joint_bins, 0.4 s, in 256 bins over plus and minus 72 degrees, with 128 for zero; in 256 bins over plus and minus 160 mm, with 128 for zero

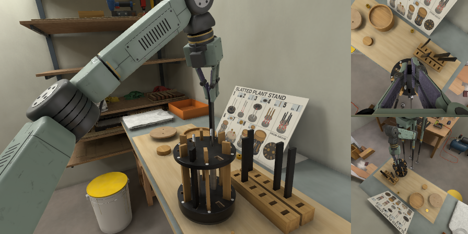R joints -77 113 64 63 90 107 -33, 687 419 1151, 24 21 -95, 67 -74 0, 8. Torso joints 612. Base. Camera 444 -100 1272, 23 92 -31, 96 -27 -9

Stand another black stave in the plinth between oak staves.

121 117 131 146 130 120 121 0 128 128 128 128
